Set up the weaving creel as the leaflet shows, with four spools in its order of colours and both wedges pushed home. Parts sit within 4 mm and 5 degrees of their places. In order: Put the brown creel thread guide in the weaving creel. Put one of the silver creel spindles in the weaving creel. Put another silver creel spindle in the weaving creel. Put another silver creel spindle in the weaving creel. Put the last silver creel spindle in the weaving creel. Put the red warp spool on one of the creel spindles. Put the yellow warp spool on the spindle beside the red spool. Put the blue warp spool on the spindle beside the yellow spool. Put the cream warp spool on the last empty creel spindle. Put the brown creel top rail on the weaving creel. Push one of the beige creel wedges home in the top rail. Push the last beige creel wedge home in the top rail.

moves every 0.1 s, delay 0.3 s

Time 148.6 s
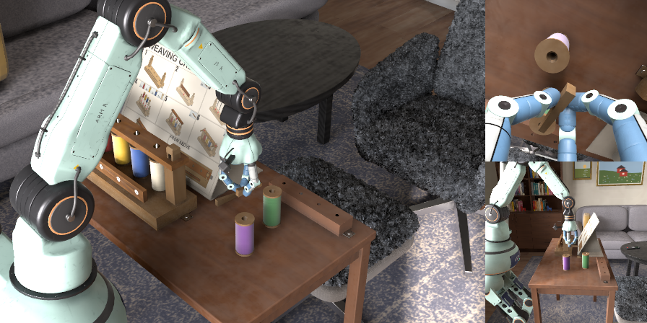C536 R496773602503600499439503580007t500485646i507506644m492506644e449647564

R448487509499498500500t500507497
R447487509499498500500
R447488509499498501500i499496498m502497498
R447487509499498501500m501497499
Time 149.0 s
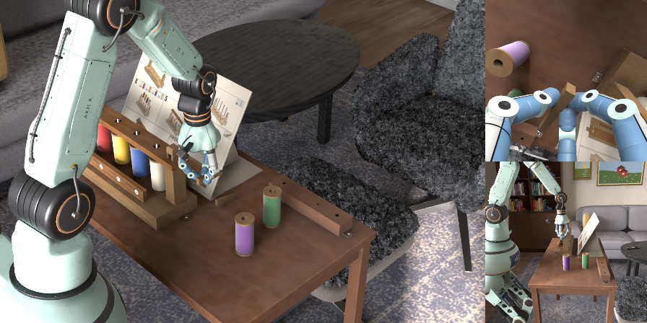C536 R470767607504600497436505577007t500485647i507506644m492506644e436640560

R449489509499497501500t500506497
R457499509499497501500
R467509508499498500500t500507497i498496499m502496499
R488514511i497496498m503496498
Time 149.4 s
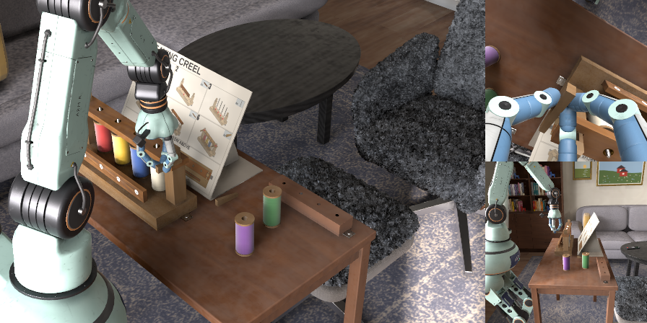C536 R447761610506600496434507575007t500485647i507507644m493507644e426636555

R507513513500499501500
R513509513
R512504511i498496498
R507501506
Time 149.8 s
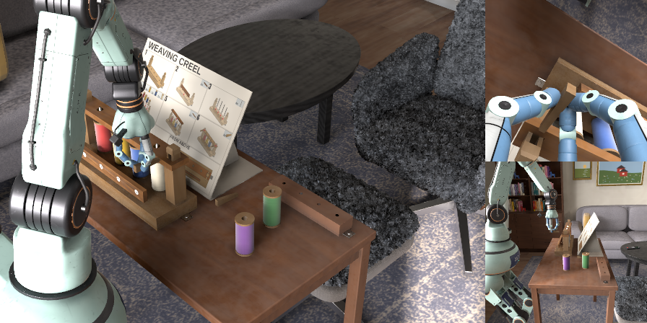C536 R437764614506600495432508573007t500485647i507507644m493507644e423637559

R502500502m502497499
Ri499497499m501497499
hold
Rt500506497
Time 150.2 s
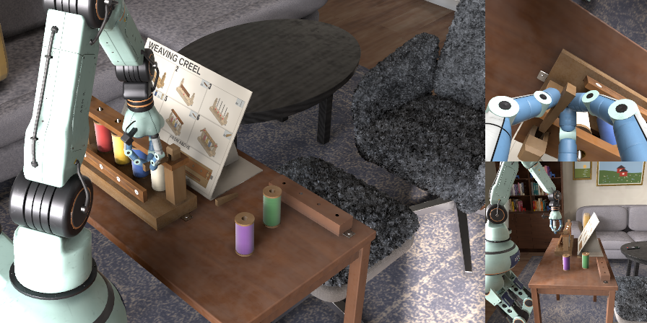C536 R441766618506600495432507573007t500485647i507506644m493506644e426639564

R501501502499500498500
R502501503499500497500
R503501504
R504500504500500499500
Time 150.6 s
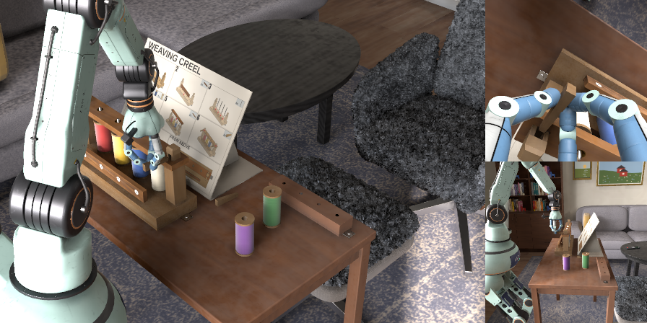C536 R441766618506600495432508573007t500485647i507507644m493507644e426639564

R505500504
R505500504
R507501506
R509501508
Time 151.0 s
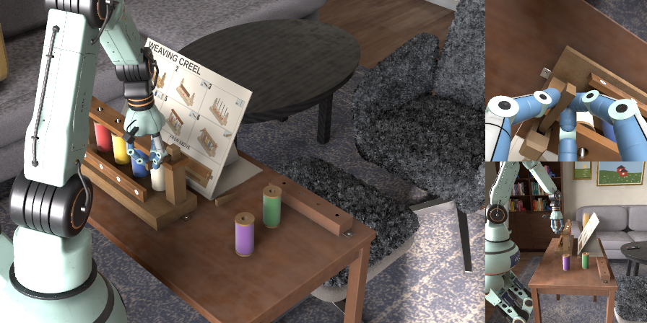C536 R443766620509599494432510572007t500485646i507507644m493507644e426640565

R509501508
R508501507
R505501505500500499500
hold
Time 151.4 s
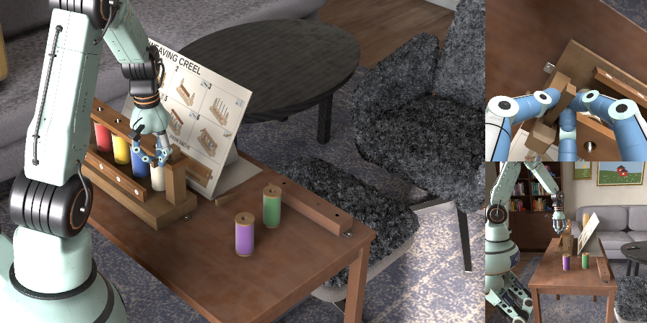C536 R446767623509599494432510572007t500485646i507507644m493507644e427641567

hold
hold
Rt500504498i499498499m501498499
Rt500499500i499500500m501500500
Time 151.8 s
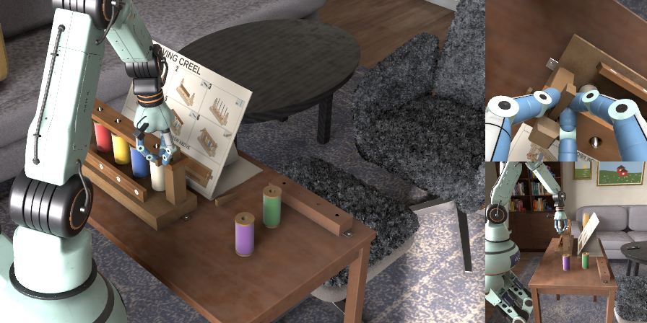C536 R448767624510599494432511572007t500485646i507507644m493507644e428642569

Rt500498500i502501500m498501500
Rt500496500i504502500m496502500
hold
hold
hold
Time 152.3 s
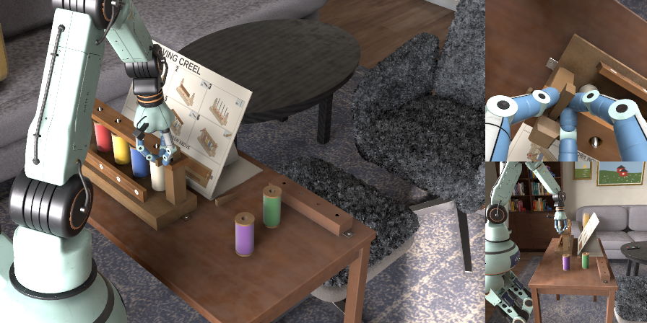C536 R448767624510599494432511572009t500483647i507507644m493507644e428642569

hold
R497499498501500502500
R493499493502500503500
R490499489503500505500i502501501m497500501
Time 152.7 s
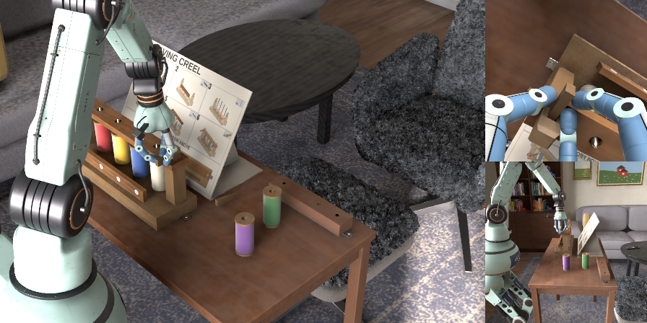C536 R448767624510599494432511572016t500480647i511509644m489509644e428642569

R489499489504500506500i504501502m496501502
R488499493503500505500i505501502m495501502
R488500502
R492500508i503500501
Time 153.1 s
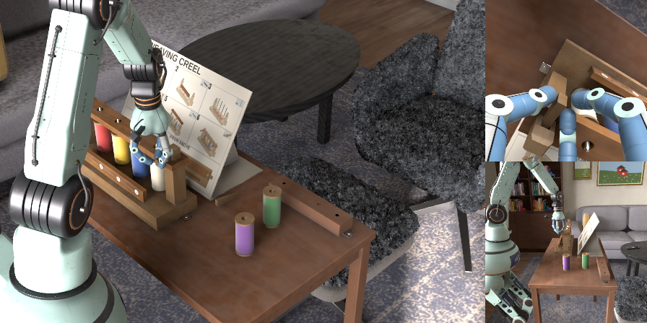C536 R444767621504600498432504573017t500480647i512509644m488509644e428640566

R500500509m498500501
R505500508
R507500506
R506500505
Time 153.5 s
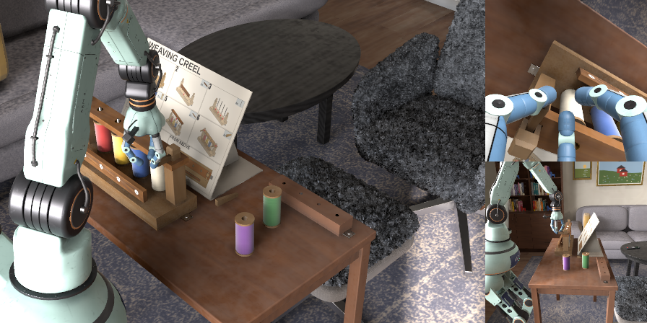C536 R440766622501600500431501573023t500480647i516510646m484510646e427640565

R504500504
R502500503
hold
hold
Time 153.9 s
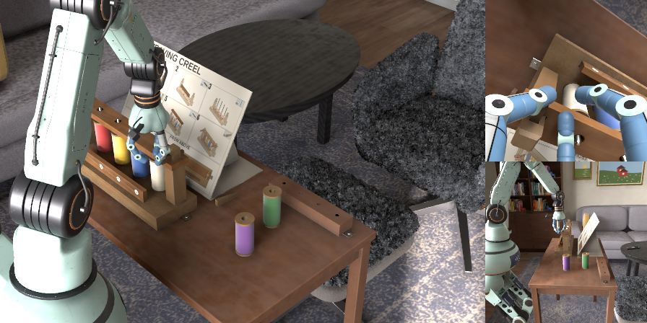C536 R443766625500600500431501573023t500480647i517509646m483510647e428641567

R496497496501500500500t500498500i502502500m498501500
R492492492
R494479493i502501500
R500467497
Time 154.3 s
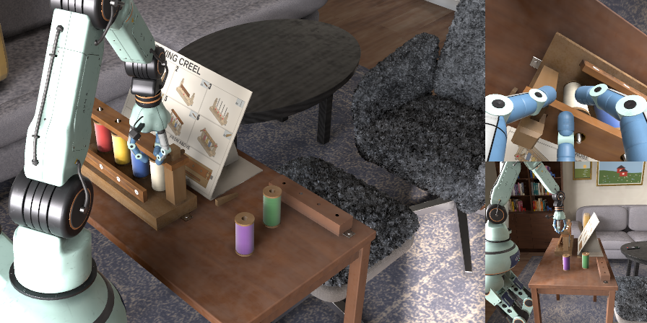C536 R443766625501600500431501573024t500480647i517510646m483510647e428641567

R512464503502501501500
R525467507503502503500
R539478511502502503500
R547493513502502502500
